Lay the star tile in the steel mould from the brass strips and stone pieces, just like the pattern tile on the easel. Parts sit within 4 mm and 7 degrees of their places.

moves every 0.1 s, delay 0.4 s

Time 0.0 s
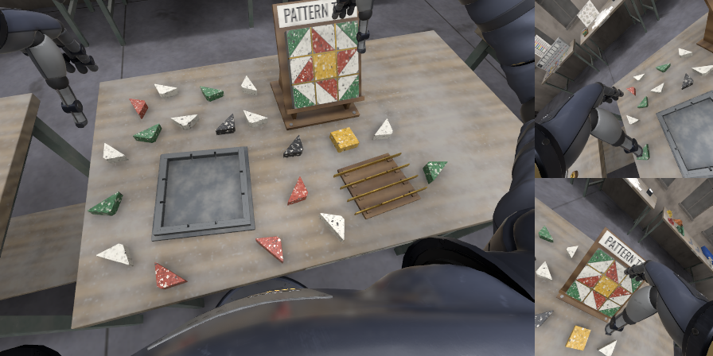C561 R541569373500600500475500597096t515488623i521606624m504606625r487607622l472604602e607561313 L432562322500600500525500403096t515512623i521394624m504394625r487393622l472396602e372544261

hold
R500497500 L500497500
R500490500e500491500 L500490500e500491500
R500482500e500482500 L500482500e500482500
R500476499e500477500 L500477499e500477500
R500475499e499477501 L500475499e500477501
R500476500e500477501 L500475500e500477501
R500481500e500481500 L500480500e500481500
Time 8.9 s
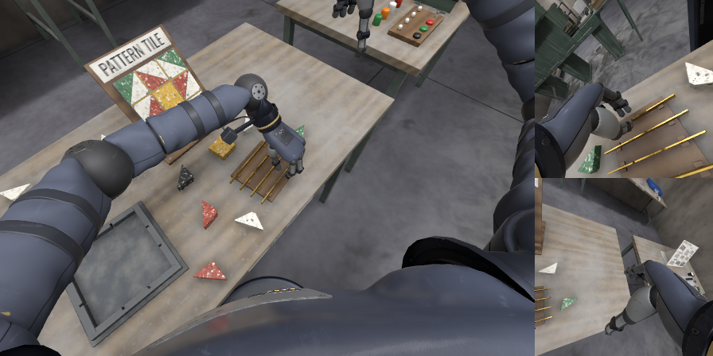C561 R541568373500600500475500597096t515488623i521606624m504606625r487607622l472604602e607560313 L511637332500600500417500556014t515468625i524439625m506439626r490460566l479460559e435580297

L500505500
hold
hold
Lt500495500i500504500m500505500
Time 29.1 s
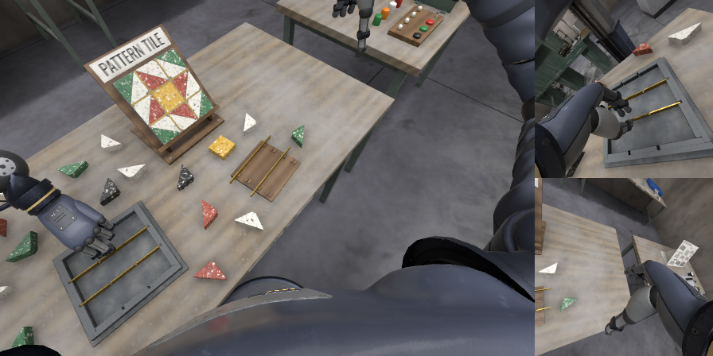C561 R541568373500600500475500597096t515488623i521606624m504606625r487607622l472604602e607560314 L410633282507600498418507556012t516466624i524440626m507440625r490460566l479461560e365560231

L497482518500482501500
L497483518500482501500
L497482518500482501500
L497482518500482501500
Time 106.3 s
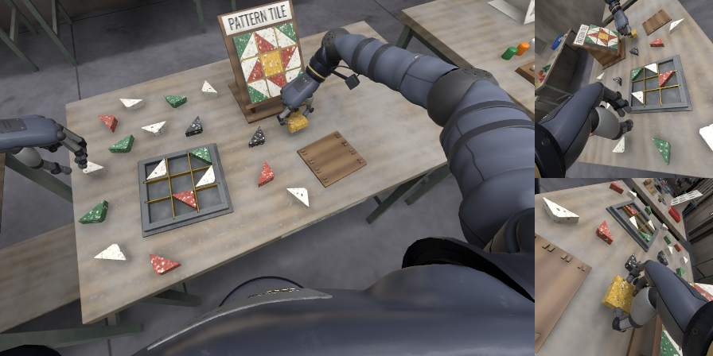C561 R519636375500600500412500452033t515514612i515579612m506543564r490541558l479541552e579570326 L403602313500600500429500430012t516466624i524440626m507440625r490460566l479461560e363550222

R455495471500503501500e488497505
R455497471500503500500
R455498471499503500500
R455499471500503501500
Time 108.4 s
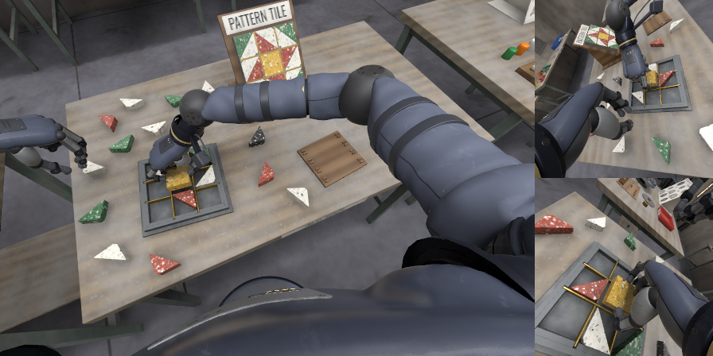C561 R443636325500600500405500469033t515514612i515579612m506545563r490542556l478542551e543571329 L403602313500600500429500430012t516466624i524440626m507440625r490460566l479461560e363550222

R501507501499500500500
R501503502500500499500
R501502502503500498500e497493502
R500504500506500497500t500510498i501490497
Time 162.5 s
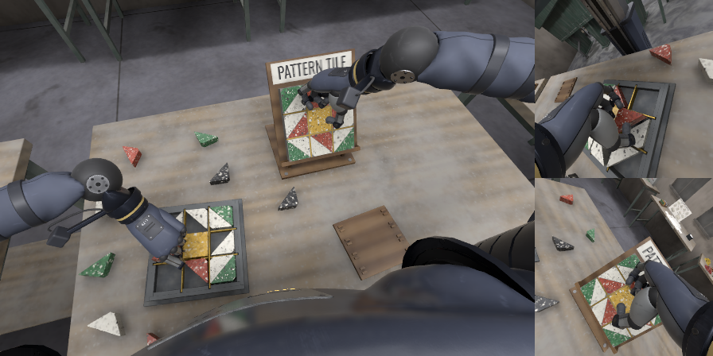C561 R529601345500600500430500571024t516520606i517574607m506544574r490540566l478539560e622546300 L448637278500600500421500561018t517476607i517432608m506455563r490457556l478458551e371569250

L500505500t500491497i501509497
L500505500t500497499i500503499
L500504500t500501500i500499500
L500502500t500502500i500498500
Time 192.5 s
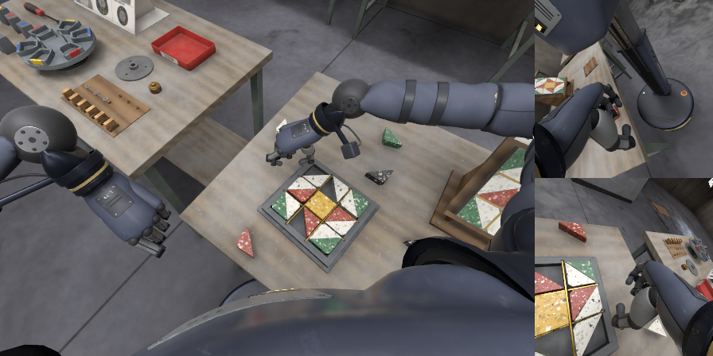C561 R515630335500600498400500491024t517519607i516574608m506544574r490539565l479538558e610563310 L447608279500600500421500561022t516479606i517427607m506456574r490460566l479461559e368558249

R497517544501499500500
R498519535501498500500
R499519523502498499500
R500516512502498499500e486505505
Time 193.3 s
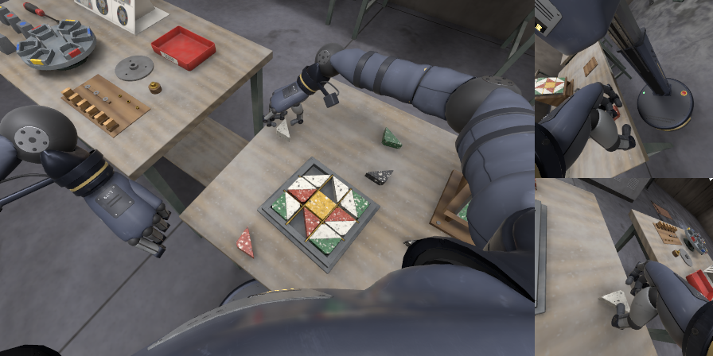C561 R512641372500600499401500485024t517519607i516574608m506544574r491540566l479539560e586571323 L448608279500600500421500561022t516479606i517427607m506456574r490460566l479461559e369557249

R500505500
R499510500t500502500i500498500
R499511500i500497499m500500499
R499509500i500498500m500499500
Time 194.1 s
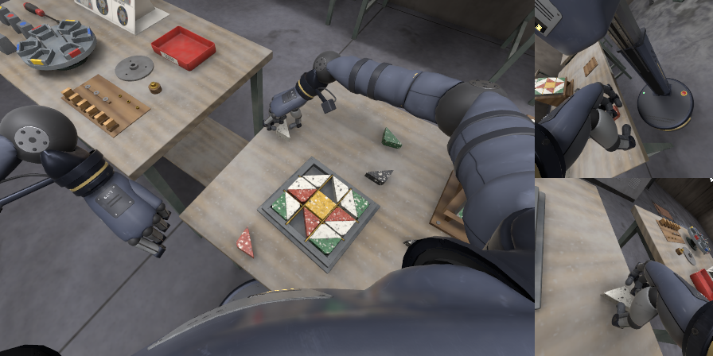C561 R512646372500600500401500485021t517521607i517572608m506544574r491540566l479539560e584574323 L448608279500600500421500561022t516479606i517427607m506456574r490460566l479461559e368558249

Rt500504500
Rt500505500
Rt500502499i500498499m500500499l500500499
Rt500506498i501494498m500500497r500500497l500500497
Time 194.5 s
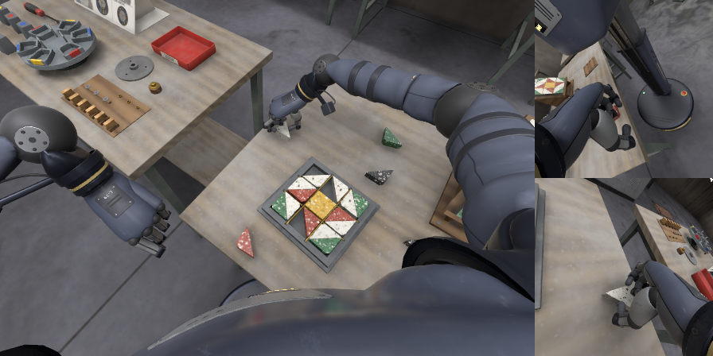C561 R512646372500600500401500485020t517522607i517572608m506543575r490540566l479539560e584574323 L447608279500600500421500561022t516479606i517427607m506456574r490460566l479461559e368558249

Rt501510496i502490495l501500497
Rt501511496m500500497r500500497
Rt501512496i502489495m500500497r500500497l501501498
Rm500500497l501501498
Rm500500497r500500497l500500498
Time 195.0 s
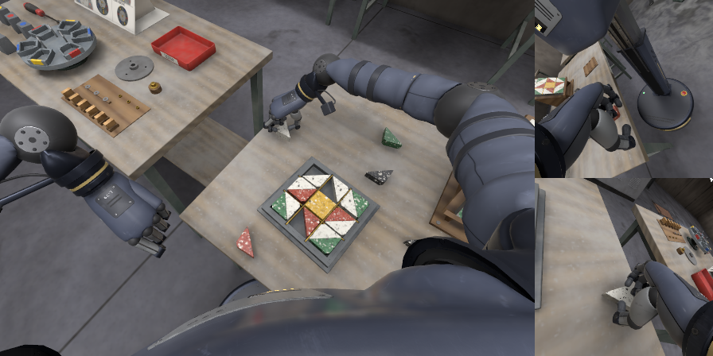C561 R512646372500600500401500485017t517524606i517569608m506544573r490540564l478539558e584574323 L447608279500600500421500561022t516479606i517427607m506456574r490460566l479461559e368558249

Rm500500497r500501497l500500498
R500499500
R500494500m500500497r500501497l500501498
R500487497500501500500
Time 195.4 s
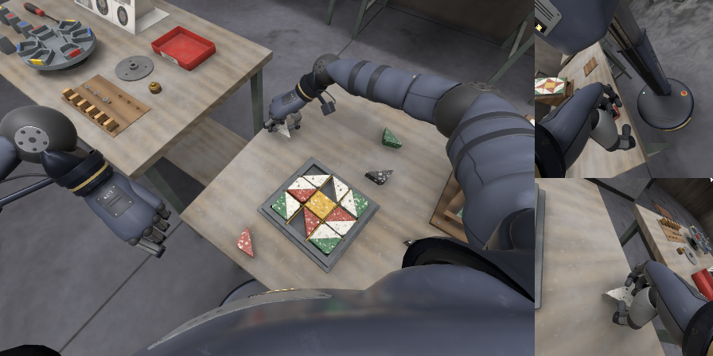C561 R512646372500600500401500485017t517524607i517569608m506544569r490540561l479540555e584574323 L447608279500600500421500561022t516479606i517427607m506456574r490460566l479461559e368558249

R501479489
R502475479500502500500m500501498r500501499l500501498
R504474467e530483490
R505476456500502500500e534481486
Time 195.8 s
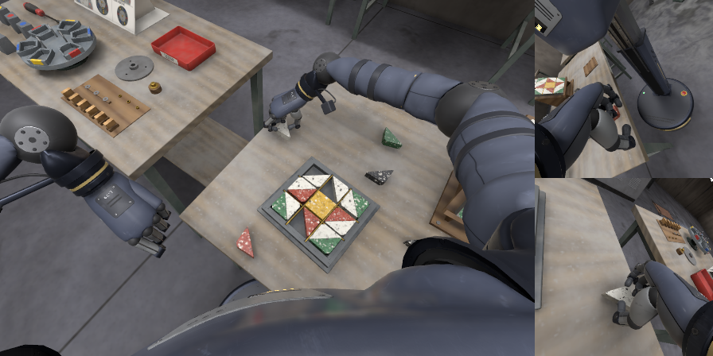C561 R512645372500600500401500485017t517524607i517569608m506544565r490541558l478541553e584573323 L448608279500600500421500561022t516479606i517427607m506456574r490460566l479461559e368558249

R505482450r500501499e533484483
R505488448499502500500e529489482
R505494447499502500500e527492481
R505497446e523493482
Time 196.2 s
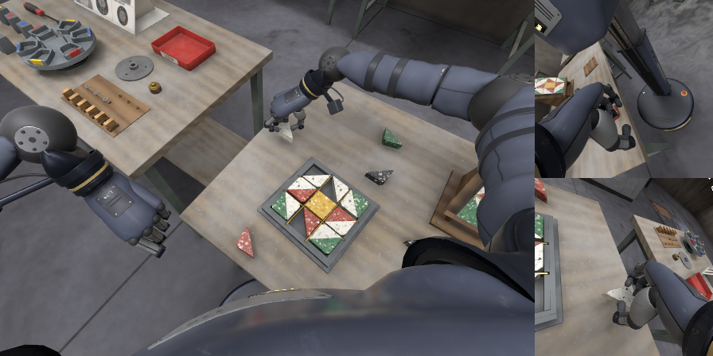C561 R513633358500600501401500488017t517524607i517569608m506545563r490542556l478542551e598566318 L447608279500600500421500561022t516479606i517427607m506456574r490460566l479461559e368558249

R504500446500501500500
R504502447500502500500
R505504446499502500500
R505505448499502500500
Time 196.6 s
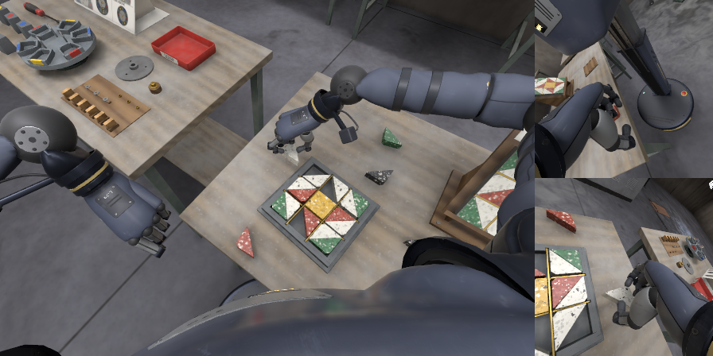C561 R515630338500600500400500491017t517524607i517569608m506545563r490543556l478542551e608562312 L448608279500600500421500561022t516479606i517427607m506456574r490460566l479461559e368557249

R505509453499502500500
R504511460
R502512472499501500500
R501511484500502500500
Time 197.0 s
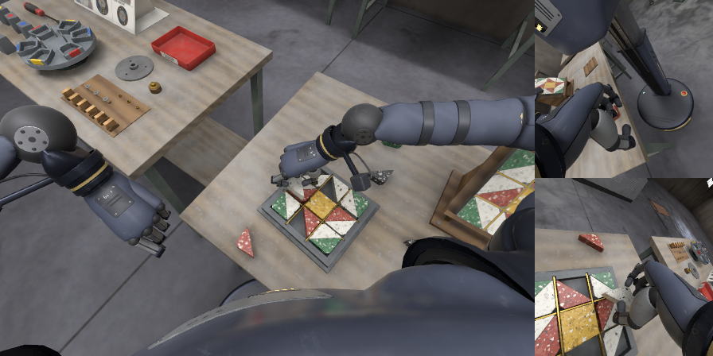C561 R518631312500600501400501494017t517524607i517569608m506545563r490543556l478542551e617562303 L447608279500600500421500561022t516479606i517427607m506456574r490460566l479461559e368558249

R501507493
hold
hold
hold
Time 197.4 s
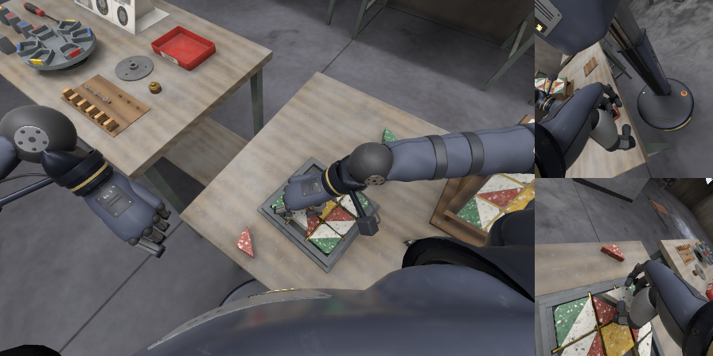C561 R519636299500600500400500497017t517524607i517569608m506545563r490543556l478542551e619565299 L447608279500600500421500561022t516479606i517427607m506456574r490460566l479461559e368557249

R499502499499500500500
R499504498498500500500
R500506498498500500500
R500506499
R501505500
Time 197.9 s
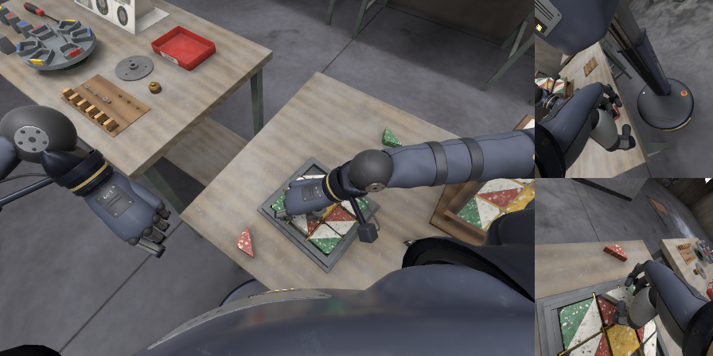C561 R519637298500600500400500497017t517524607i517569608m506545563r490543556l478542551e619566299 L447608279500600500421500561022t516479606i517427607m506456574r490460566l479461559e368557249

R502504500
R502504500
R501505500t500509497i501491497
R500505500t500503499i500497499
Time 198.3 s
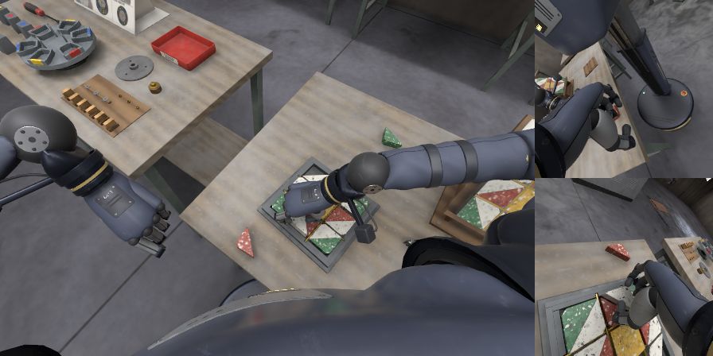C561 R519640297500600498400500497017t517524607i517569608m506545563r490543556l478542551e619567299 L447608279500600500421500561022t516479606i517427607m506456574r490460566l479461559e368557249

R500504500t500499500i500501500
Rt500498500i500502500
Rt500496500i500504500
Rt500497500m500499504r500500503l501499503
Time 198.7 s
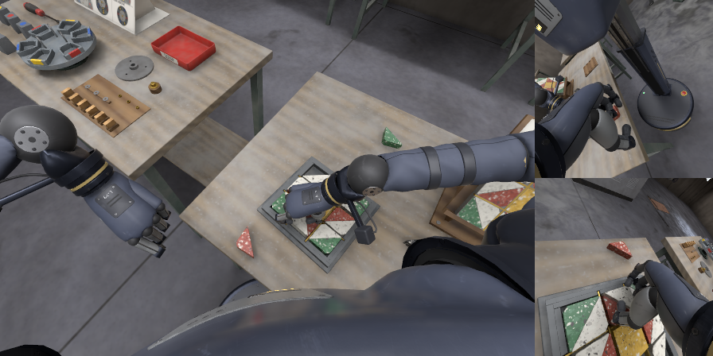C561 R520642298500600498400500497018t517524607i517569608m506545563r490543556l478542551e619567298 L447608279500600500421500561022t516479606i517427607m506456574r490460566l479461559e368557249

R500500500m500499507r500499504l500499503
R500499500m500499507r500498507l501498506
R500494500m500500506l500499503
R497487499500499500500t499499500i499501500m500500504r500501503
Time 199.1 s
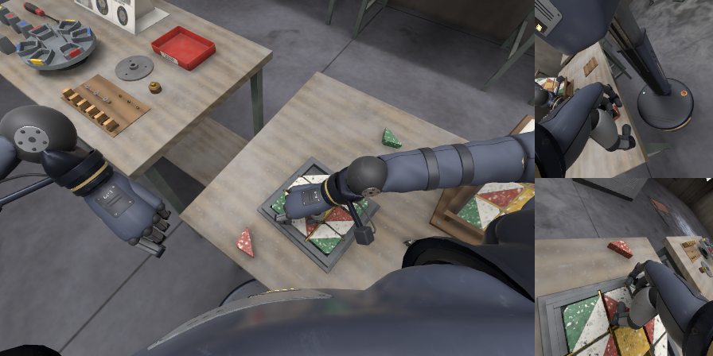C561 R520642298500600498400500497022t517521607i517572608m506545563r490543556l478542551e619567298 L447608279500600500421500561022t516479606i517427607m506456574r490460566l479461559e368557249

R488482497501497500500m500500503r500500502l500500502
R477480494501495500500r500500502e483503520
R466482491500494500500r500499502
R458487488500494500500l500500502
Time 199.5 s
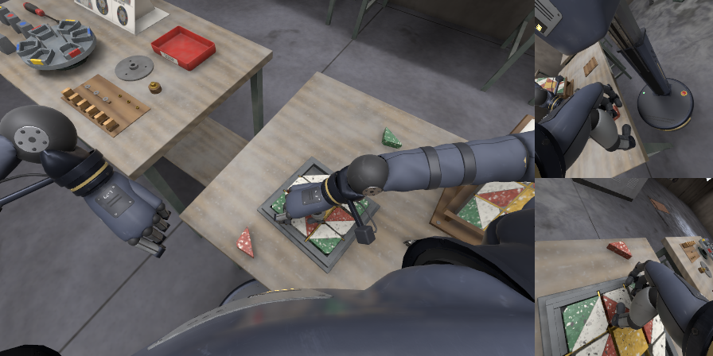C561 R519640297500600498400500496023t517520607i517573608m506543573r490541563l478540556e619567299 L447608279500600500421500561022t516479606i517427607m506456574r490460566l479461559e368557249

R456498485501495500500r500499501
R458508482501496500500l501500501
R464514483500496500500l501499501
R472517487500495501500
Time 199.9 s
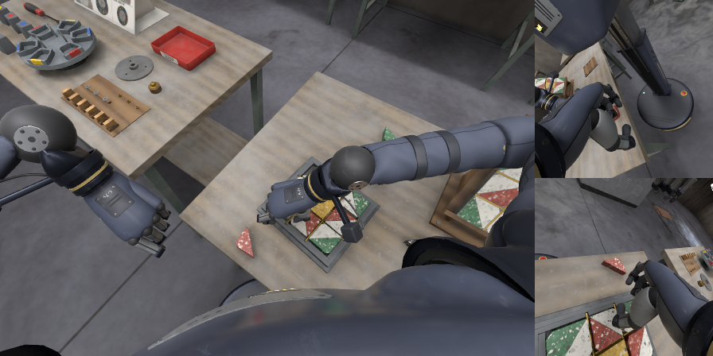C561 R508632294500600499401500489024t516520607i516574608m506543574r490541565l478540558e612568306 L447607279500600500421500561022t516479606i517427607m506456574r490460566l479461559e368557249

R483517492501495501500
R492514496501496500500
R497508498
hold
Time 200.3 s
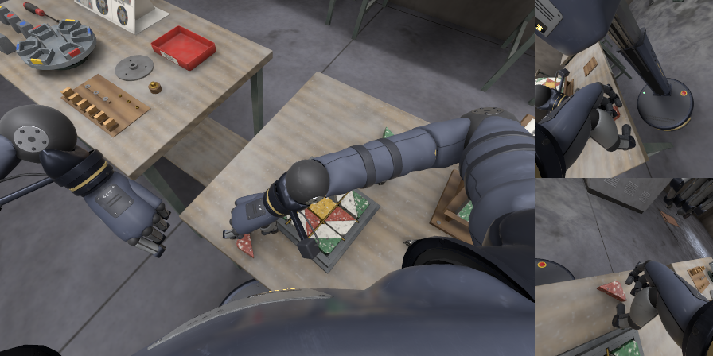C561 R490637287501600499402500481024t516520607i516574608m506543574r490540566l479539560e589583316 L448607279500600500421500561022t516479606i517427607m506456574r490460566l479461559e369557249

hold
hold
R499505500
R498510499t500501500i500499500
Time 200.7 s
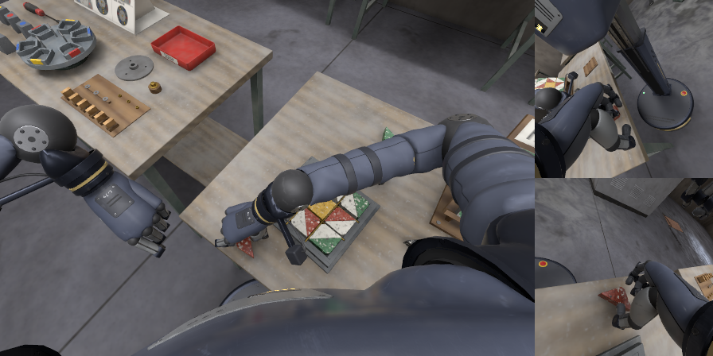C561 R488641285501600500403501478024t516520607i516574608m506543574r490540566l479539560e586585316 L447607279500600500421500561022t516479606i517427607m506456574r490460566l479461559e368557249

R498511499t501504499i501497499m500500499r500500499l500500499
R499509500t500501500i500499500m500501500r500501500
R500506500t500504499i500497499m500500499r500500499
Rt500499500i500500501m500500501r500500501
Rt500499500
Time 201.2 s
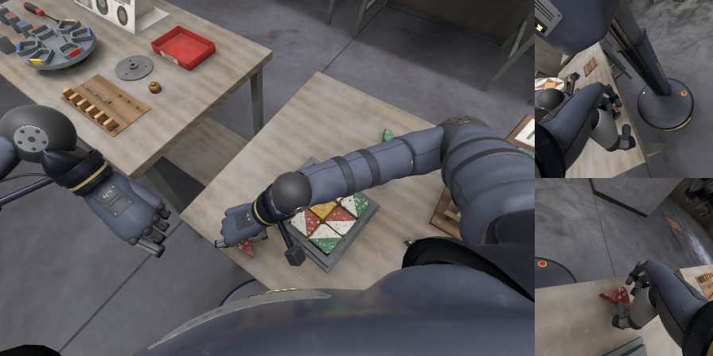C561 R487644285501600500403501478023t516520607i516573608m506543574r490540566l479539560e585587315 L447607279500600500421500561022t516479606i517427607m506456574r490460566l479461559e368557249

Ri500496500
Ri500495500
Ri500495500
Ri500499500
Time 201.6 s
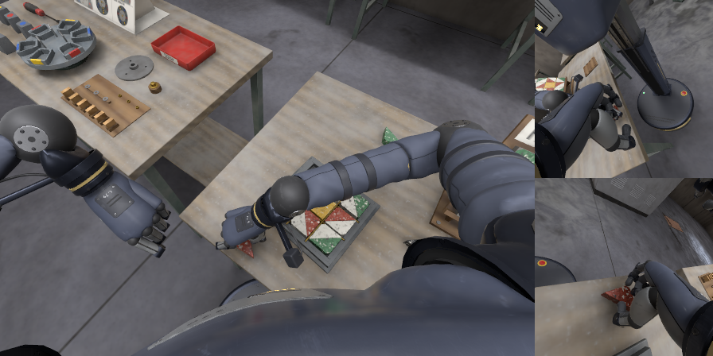C561 R487646285501600500403501478020t516522606i517571608m506543574r490540566l479539559e585587315 L447607279500600500421500561022t516479606i517427607m506456574r490460566l479461559e368557249

Rt501505499i501496498m500500499r500500498
Rt501509498i502492496m500500497r500500497l500501498
Rt501511497i502490495l501500497
Rm500500497r500500497l501501497
R500500500t501512496i502488495m500500497r500500497
Rm500500497r500500497l500500498
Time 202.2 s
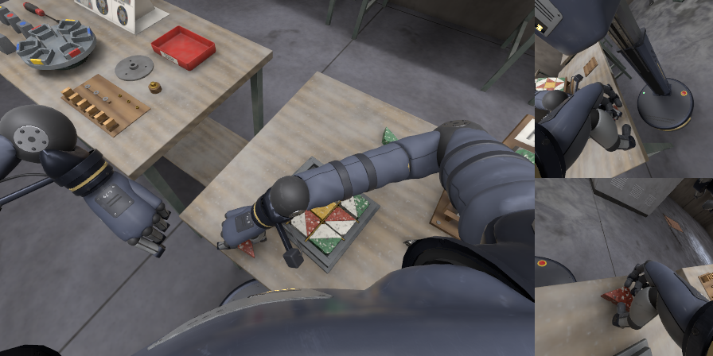C561 R487646285501600500403501478018t517522606i517567608m506543574r490540565l479539559e585587315 L447607279500600500421500561022t516479606i517427607m506456574r490460566l479461559e368557249

Rm500500497r500500497l500500498
R500499500
R501494500m500500497r500500497l500501498
R502488501500501501500
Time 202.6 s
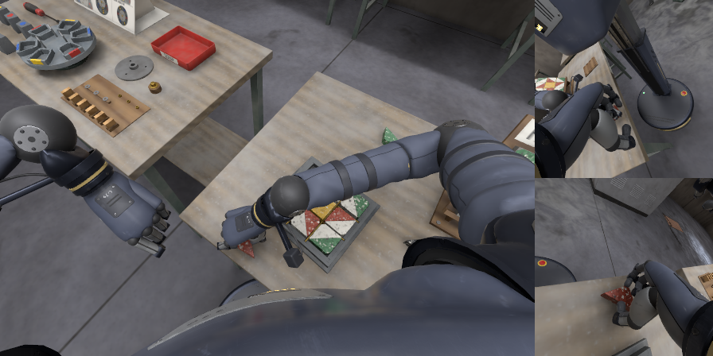C561 R487646285501600500403501478017t517523607i518568608m506544570r490540562l479540556e586587315 L447607279500600500421500561022t516479606i517427607m506456574r490460566l479461559e368557249

R509480506500502501500m500500497r499501498l500501498e511484504
R519474512500503500500e521475503
R530474519500503500500
R538477524500503500500m500501499r500501499l500501499
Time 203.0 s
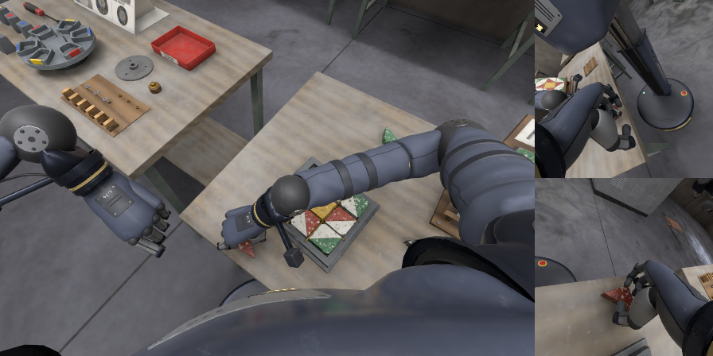C561 R487644285500600500402500478017t517524607i518568608m506544566r491540558l479540553e587586315 L448607279500600500421500561022t516479606i517427607m506456574r490460566l479461559e369557249

R542483527500504500500
R544490528500504500500
R545496529499503499500m500501499r500502499
R545499530499503499500
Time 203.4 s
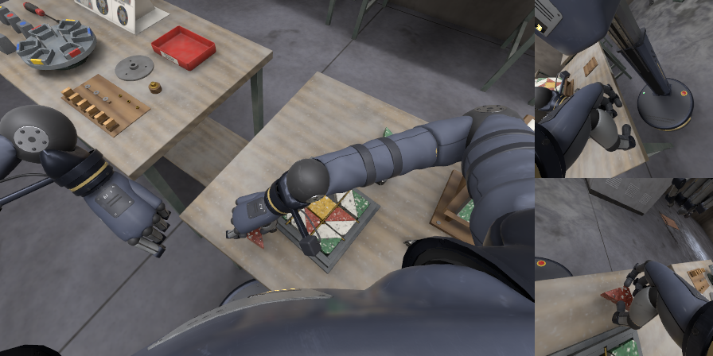C561 R497634292500600500402500482017t517524607i518568608m506544564r490541557l478541552e601573314 L448608279500600500421500561022t516479606i517427607m506456574r490460566l479461559e369557249

R545502530500503500500
R545505529500503500500
R541508526500504500500
R534511521500504499500
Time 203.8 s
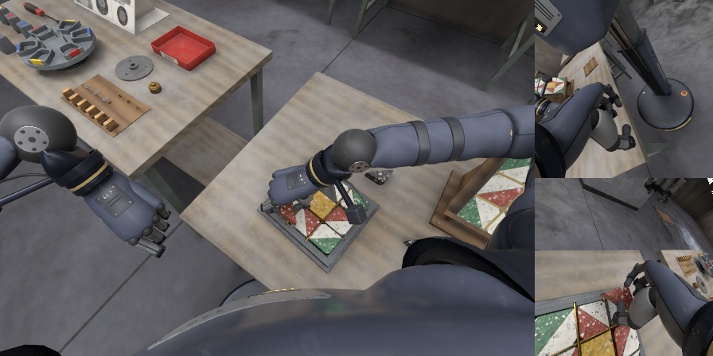C561 R516630305500600500401500487018t517524607i518568608m506545563r490542556l478542551e618561302 L447608279500600500421500561022t516479606i517427607m506456574r490460566l479461559e368558249

R524512515500503499500
R514511510500503500500
R506507504
hold
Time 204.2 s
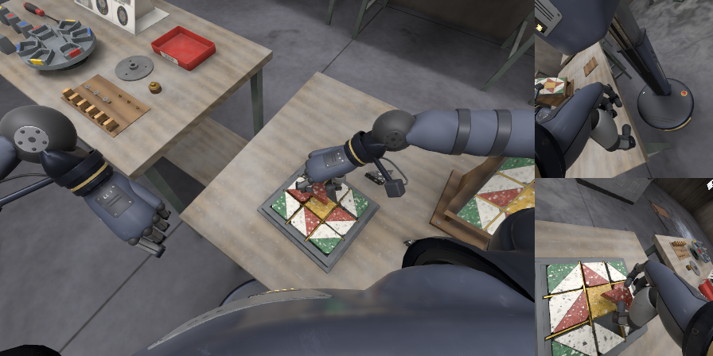C561 R535633317499600500400499493018t517524607i518568608m506545562r490543556l478542551e626555291 L447607279500600500421500561022t516479606i517427607m506456574r490460566l479461559e368557249

R500500500501500499500
hold
hold
R499502500499501500500
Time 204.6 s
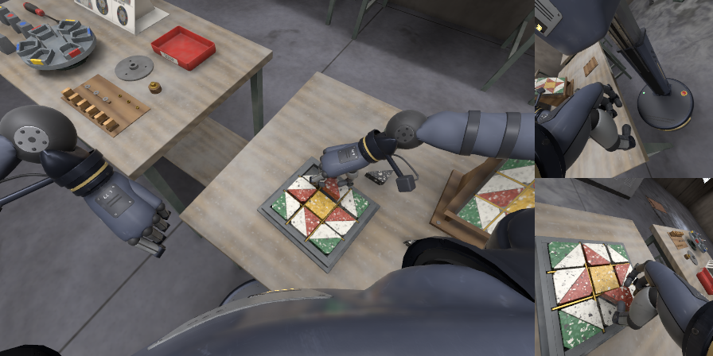C561 R540637320499600499400499497018t517524607i518568608m506545562r490543556l478542551e627555289 L447608279500600500421500561022t516479606i517427607m506456574r490460566l479461559e368557249

R499504500
R499506500
R500506500
R501505499
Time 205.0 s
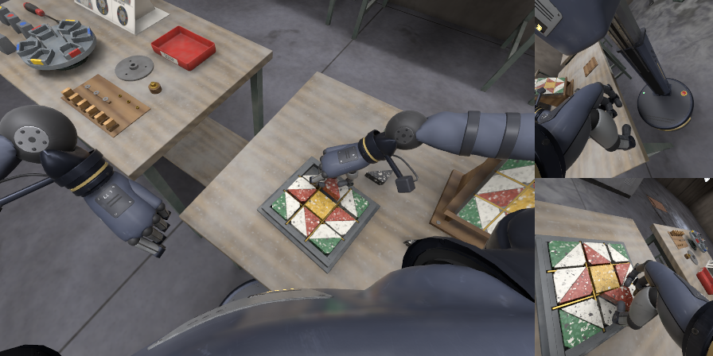C561 R540637320500600500400500497018t517524607i518568608m506545562r490543556l478542551e627555290 L447608279500600500421500561022t516479606i517427607m506456574r490460566l479461559e368557249

R502504499
R501504500
R500505500t500509497i501491496
R500505500t500503499i500497499
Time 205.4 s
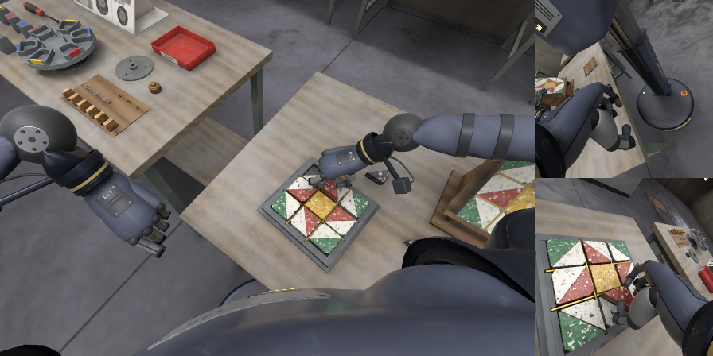C561 R540639320500600499400500498018t517524607i518568608m506545562r490543556l478542551e627556290 L447608279500600500421500561022t516479606i517427607m506456574r490460566l479461559e368557249

R500504500t500499500i500501500
R500502500t500498500i500502500
Rt500496500i500504500
Rt499497500i499505500m500499504r500498504l500499503
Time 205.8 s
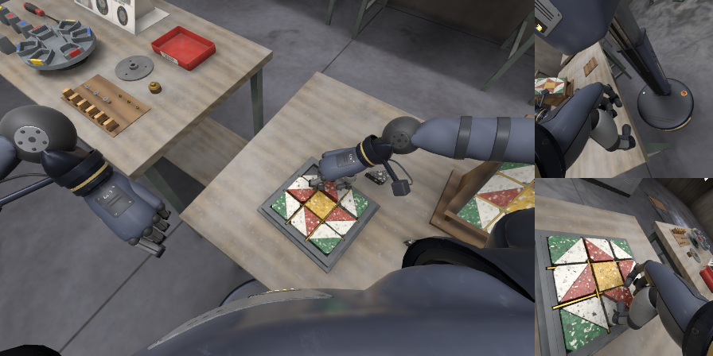C561 R540642320500600499400500498018t517524607i518568608m506545562r490543556l478542551e626557291 L447608279500600500421500561022t516479606i517427607m506456574r490460566l479461559e368557249

Rt499499499m500498507
R501499500i499501499m500498507r500498507l501498506
R501493501500499500500m500499507l500499503
R503485503500498500500i500501500m500500505r500500504l500500503
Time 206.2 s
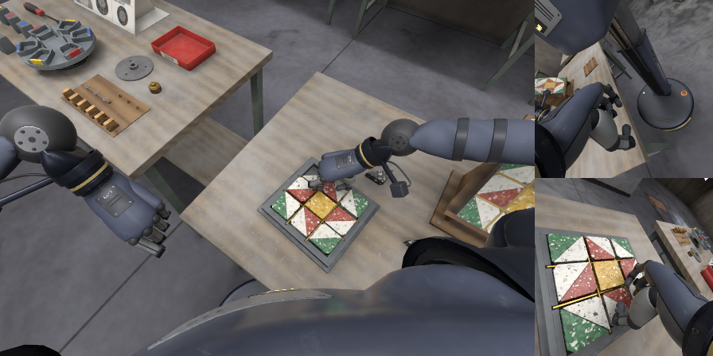C561 R540642320500600499400500498022t517521607i518571608m506545563r490543556l478542551e626557291 L447608279500600500421500561022t516479606i517427607m506456574r490460566l479461559e368557249

R512479511500495500500t500499500i500501500r500500502l500500502
R523477519500492500500r500500502
R533481528500491500500r500500502
R538486534499491500500l500500501
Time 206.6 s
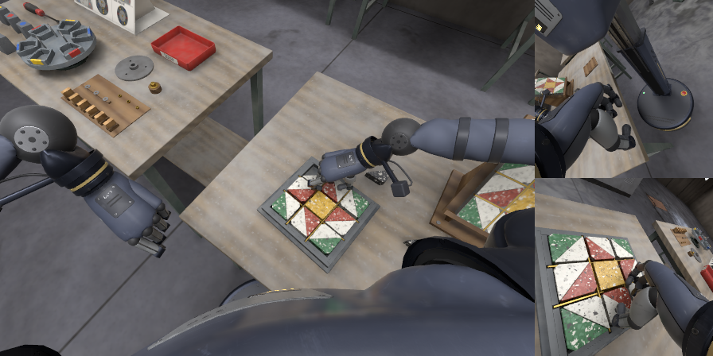C561 R541641320500600499400500497022t516520606i517573608m506543571r490540563l478540556e626557291 L447608279500600500421500561022t516479606i517427607m506456574r490460566l479461559e368557249

R541491537499491500500e497496507
R542496538500491500500
R542500537501492500500l501499501
R542503536500492500500
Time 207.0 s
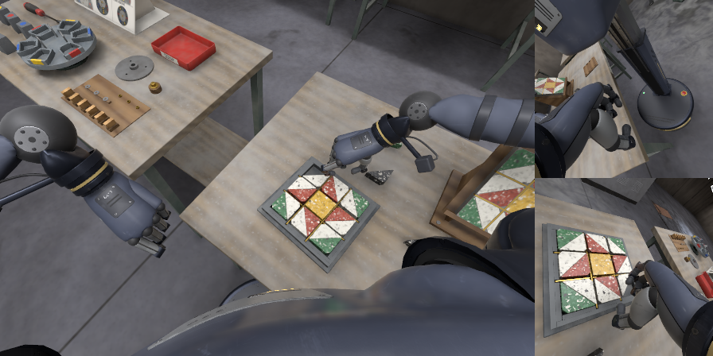C561 R550632329500600500401500487024t516519606i517574608m506543574r490540565l478540558e628553288 L448608279500600500421500561022t516479606i517427607m506456574r490460566l479461559e369557250

R542507535500492499500
R541511534500493499500
R537517530500493499500
R531520524501493499500
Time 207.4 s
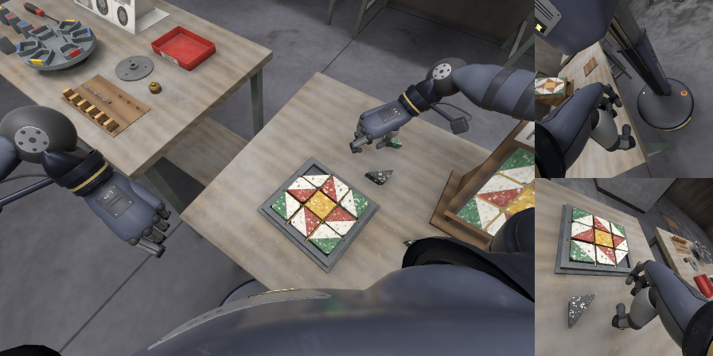C561 R571630347499600500404499473024t516519606i517574608m506543574r490540566l479539559e625554293 L448608279500600500421500561022t516479606i517427607m506456574r490460566l479461559e368558249

R521520515501493499500
R511517508501494499500e485508515
R504511503
R501503501500499499500
